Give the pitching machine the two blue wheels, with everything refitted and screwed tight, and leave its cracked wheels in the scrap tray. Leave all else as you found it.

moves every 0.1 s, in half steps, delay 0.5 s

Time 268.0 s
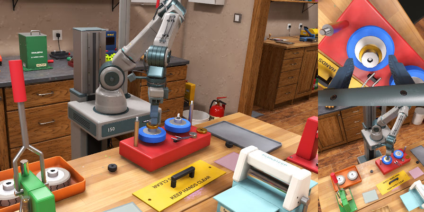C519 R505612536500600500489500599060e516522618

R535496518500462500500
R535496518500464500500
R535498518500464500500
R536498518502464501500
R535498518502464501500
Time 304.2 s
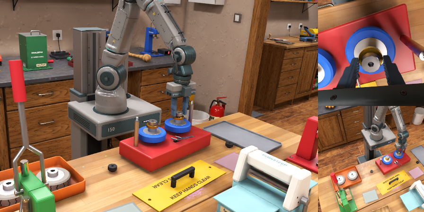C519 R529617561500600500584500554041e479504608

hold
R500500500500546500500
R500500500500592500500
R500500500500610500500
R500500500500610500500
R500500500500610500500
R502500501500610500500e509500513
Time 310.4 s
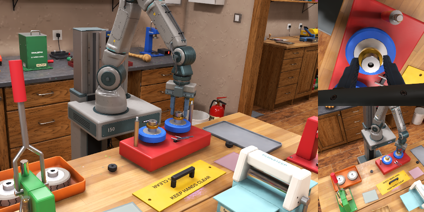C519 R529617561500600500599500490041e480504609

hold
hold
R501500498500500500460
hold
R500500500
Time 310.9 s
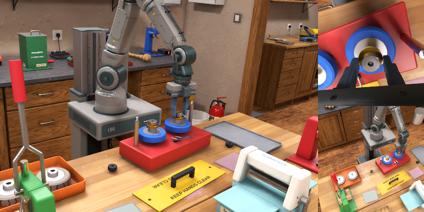C519 R529617561500600500585500553041e478504608

hold
hold
hold
R500500500500540500500
R500500500500582500500e508500508
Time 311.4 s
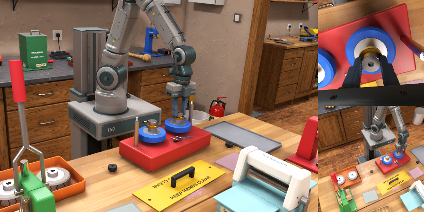C519 R529617561500600500584500554030e478504608

R500500500500596500500
R500500500501596498500
R500500500501596498500
R500500500501596498500
R502500501501598498500
R502500501501598498500e509502511
R502500501499596498500
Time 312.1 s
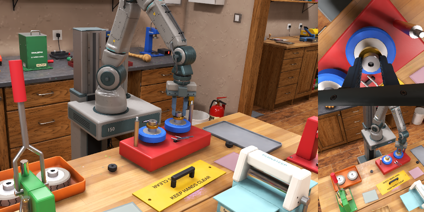C519 R529617561500600500600500491030e480504609

R502500501499596498500
R502500501499598498500
R502500501499598498500
R502500499499596498500
R502500499499596498500e515502514
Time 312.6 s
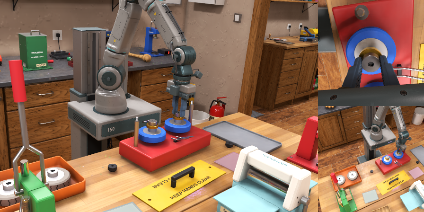C519 R529617561499600500554501416030e482504611

R502500499499592498500
R502500499499584498500
R502500499498574499500
R502500499498564499500
R501500498498560499500
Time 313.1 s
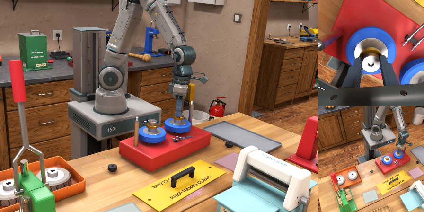C519 R529617561499600500466500406030e484505613

R501500498498560499500e513506514
R501500498498560499500
R501500498498560499500
R501500498498560499500
R501500498498560499500
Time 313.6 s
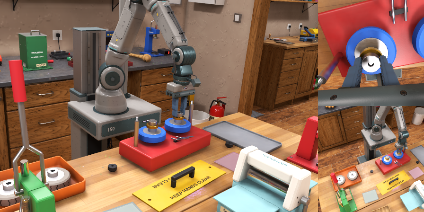C519 R529617561499600500414500448030e486505616

R501500498498560499500e521510520
R501500498500560500500
R501500498498560499500
R501500498498558499500
R501500498500544500500
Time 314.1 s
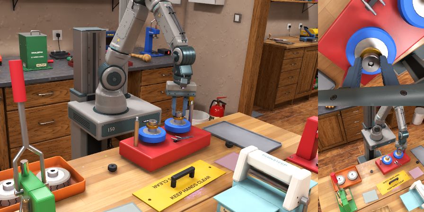C519 R529617561500600500400500503030e490507620

R501500498500530500500
R500500500500496500500
hold
hold
hold
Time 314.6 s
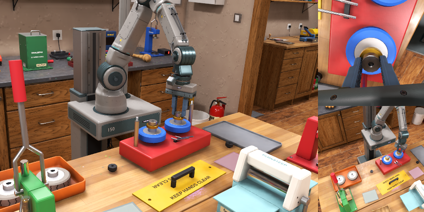C519 R529617561499600500414499550030e495509625

hold
R500500500500522500500
R500500500501546498500
R500500500501558498500
R500500500500558500500
R498500499500554500500e530518525
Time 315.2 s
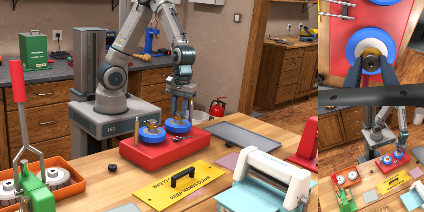C519 R529617561499600500413499550030e495509625

R500500500500546500514
R500500500500528500500
hold
hold
R499496498
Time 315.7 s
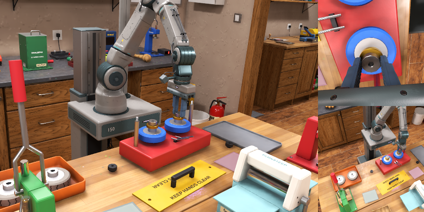C519 R529617561500600500444500583031e500512630

R500474492500498500500
R500452479500496500500
R500464448500492500500
R501490413500488500500
R504512395500488500500
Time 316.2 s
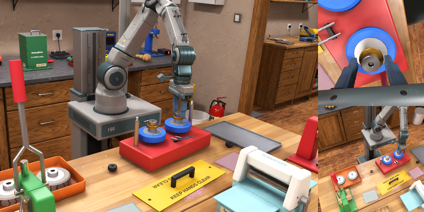C519 R529617561500600500455500589046e502513631

R502522395500488500500
R501526397500486500500
R501528397500486500500
R501528397498488499500
R501528397498488499500e534550416
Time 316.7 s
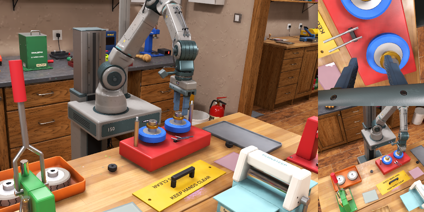C519 R530611544500600500448500586046e507515620

R503528399498486499500e528554414
R503530399500486500500e518554414
R502536403501488498500e510556411
R502544411499488498500e506558419
R503548437498490499500
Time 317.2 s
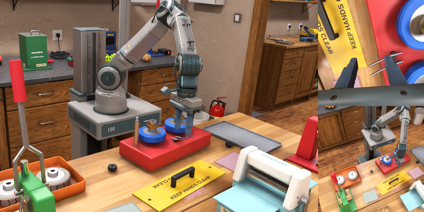C519 R531618516500600500438499579046e518527596

R503546466498492499500
R502528486
hold
hold
R501500502
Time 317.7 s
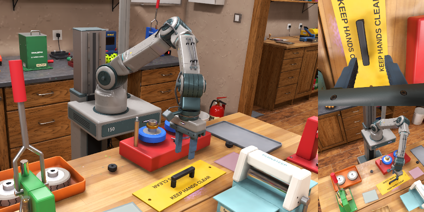C519 R531629492500600501430499571046e521542574

hold
hold
R503528503
R507554504
R505556504
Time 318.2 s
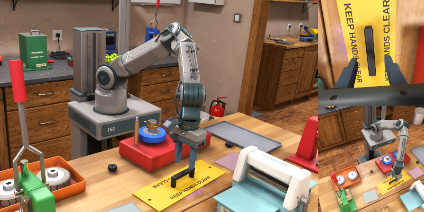C519 R532633490500600500429500570046e522544572

R500540500
R498520499
hold
R499500502
R499500502500500500460
R500500500500500500460
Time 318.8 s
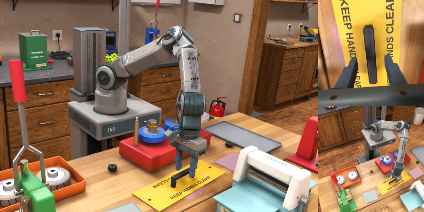C519 R533642491500600500429500570046e524548570

R500500500500500500460
R500500500500500500485
R500496500
R500482500
R498468499
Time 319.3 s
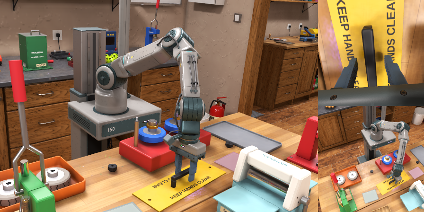C519 R532644491500600500429500570028e524549570

R498462499
R500466500
R502480501
hold
R500498500
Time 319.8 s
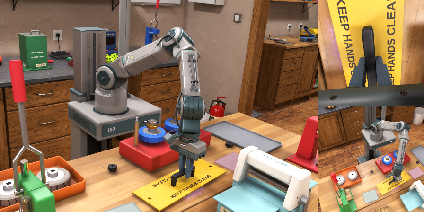C519 R532641491500600500429500570016e523547571

hold
R500492500
R500464500e499490510
R499432502
R498406508
R494394515
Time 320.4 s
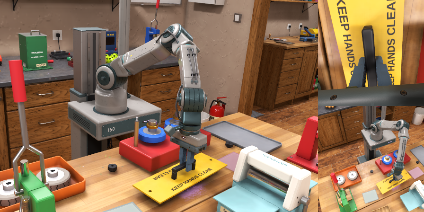C519 R532636491500600500429500570016e522545572

R490396535
R487406556
R480428580e476438580
R476450595
R477464606
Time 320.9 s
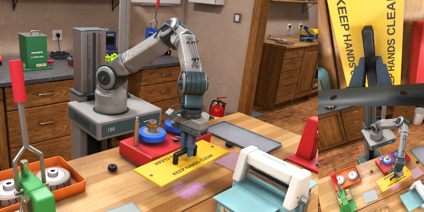C519 R532618492500600500429500570016e519537576

R474468609499500502500
R474470609
R475472607e425448583
R476480601
R477486597e383452547
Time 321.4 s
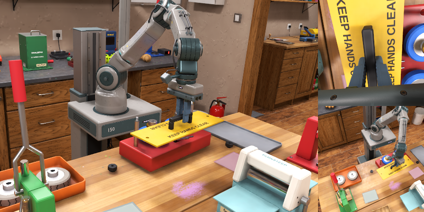C519 R527600514501600500429501570016e510520598

R481506578e389464517
R486528552e435482503
R495528526e477494500
R501512511500500500500e496498501
hold
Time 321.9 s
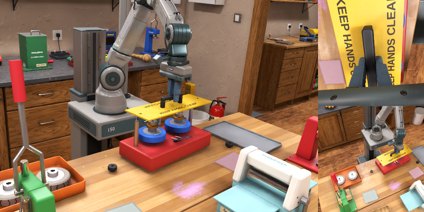C519 R520594542500600499429500570016e486505618

hold
hold
hold
R500502500
R501506498
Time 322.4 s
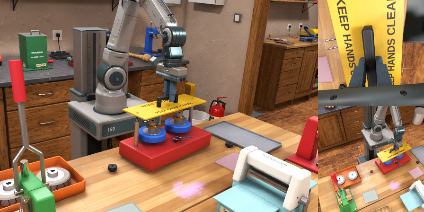C519 R518599550500600500429500570016e477503618

R501508498
R500508500
R500508500
R500508500
R500508500
R498510499
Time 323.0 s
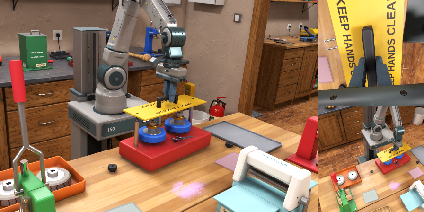C519 R518600549500600500429500570016e479503618

R500510500
R500508500
R500508500
hold
R500502500
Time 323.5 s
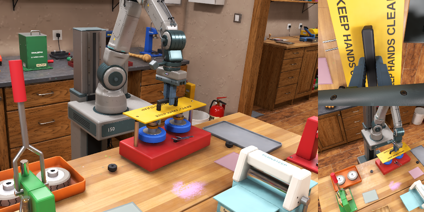C519 R518603549500600500428500570016e481504618

hold
hold
R500498500
hold
hold
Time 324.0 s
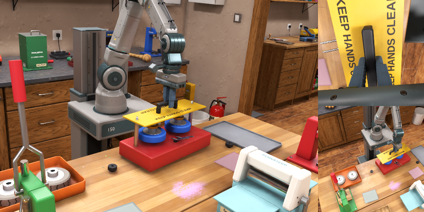C519 R518605549500600500429500570016e482504618

R500498500500500500500
hold
hold
R500500500500500500515
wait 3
R498486499500498500517
R497458497500496500500
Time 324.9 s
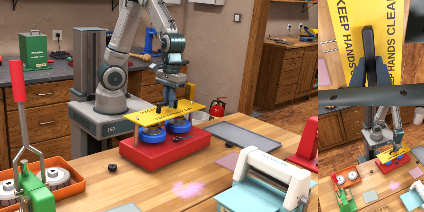C519 R518605549500600500429500570030e482504618

R487450488500486500500
R471466476500474500500
R463484463500466500500
R460494458500462500500
R459500460499462502500
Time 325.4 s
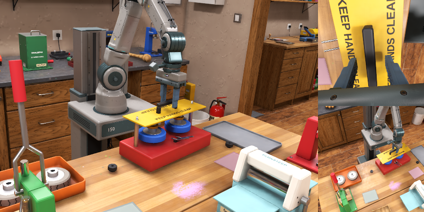C519 R518601549500600500427500569048e479503618

R459502460499462502500
R457502459500462500500
R458502457500462500500
R460502458499462502500
R459502460499462502500
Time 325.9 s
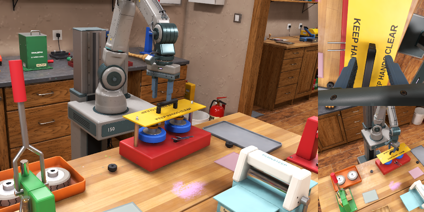C519 R509596540500600500410500543048e474502613

R457502459500462500500
R457502459500462500500
R459504460500462500500
R460504458500462500500
R458504457499462502500
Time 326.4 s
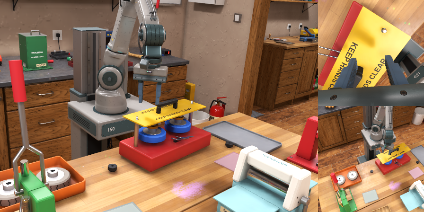C519 R498596529500600500400500509048e478504607

R459504460499462502500
R461508462500464500500
R461516462500464500500
R463526463500462500500
R469536469498462499500
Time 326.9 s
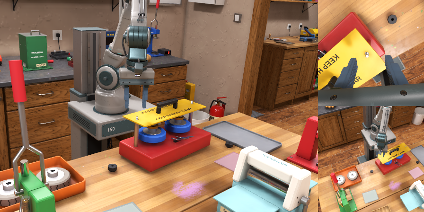C519 R486597517500600500404500473048e482506598

R475544477498462499500e510516463
R480550482500462500500
R487554486499462502500
R492556492498462499500
R497556497498462499500
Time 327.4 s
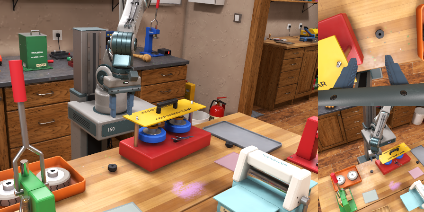C519 R477603507500600500419501441048e484510587

R498556499500464500500
R501558498500464500500
R500558500500462500500
R499556502500462500500
R500554500498464499500
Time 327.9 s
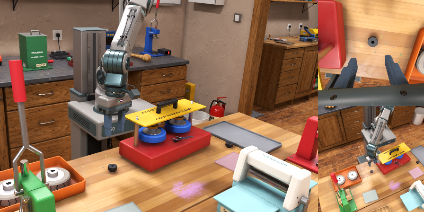C519 R473618504501600500445500416048e485514578

R500550500498468499500
R500540500500474500500
R500524500500484500500
hold
R502500501
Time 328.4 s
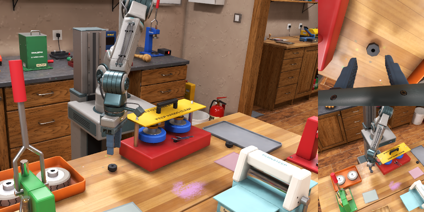C519 R473633504500600500477500403048e484518570

hold
hold
R497522497499504502500e512514487
R495542495499508502500e515524475
R499544496500508500500e509524474
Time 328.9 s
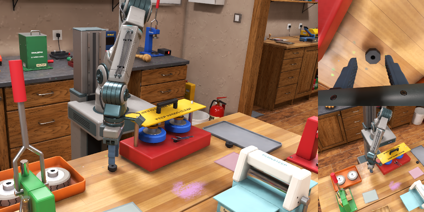C519 R473639504501600500490500400048e484520567

R499532498
R498516501
R499506502
hold
R500500500500500500460
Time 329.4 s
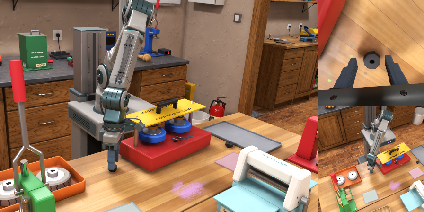C519 R473646503500600500486500401048e486524563

R500500500500500500460
R500500500500500500469
hold
R500496500
R500486500
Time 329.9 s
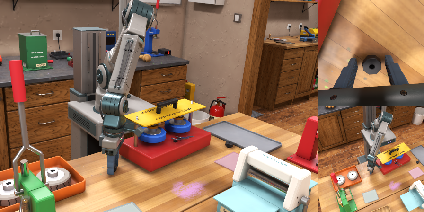C519 R473648503500600500486500401031e486525562

R498474499
R498470499
R500474500
R502486501
hold
hold
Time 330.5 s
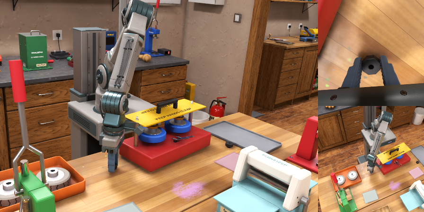C519 R473645503500600500486500401031e486524563

hold
R500468500500494500500
R500436500500484500500
R499412502500478500500
R501400504502476501500e481464553
R508396508501474502500e482464559
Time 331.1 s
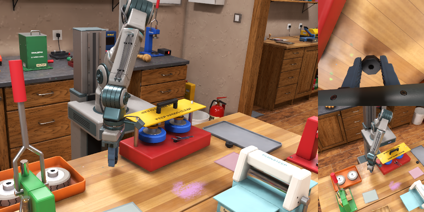C519 R473642503500600500486500401031e485522565

R518398517499474502500e477464562
R529406529500474500500
R541414540500474500500
R552428552502474501500
R558442560502476501500
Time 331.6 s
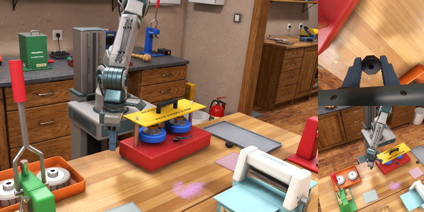C519 R473621504500600500503500400031e480513578

R550456551500480500500
R537468537500484500500
R522484518
hold
R500500500
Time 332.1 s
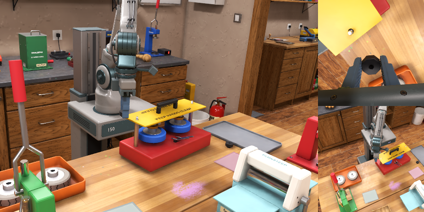C519 R484598514500600500527500404031e472504596

hold
hold
hold
R501528502501498498500
R503554505
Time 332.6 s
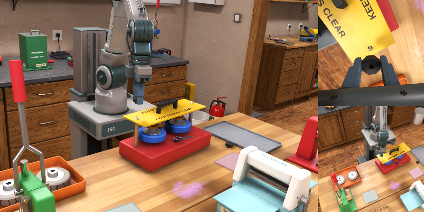C519 R491593521499600500536500407031e469503600

R503556503
R502544501
R498532499
R498522499500500500500
R500510500
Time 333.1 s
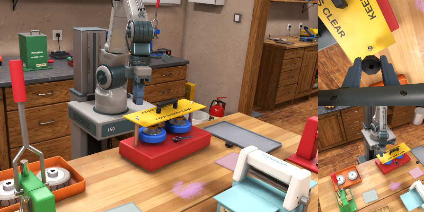C519 R490597522500600500537500407031e470504599

hold
hold
R499500502500546500500
R499500502500592500500
R499500502500610500500
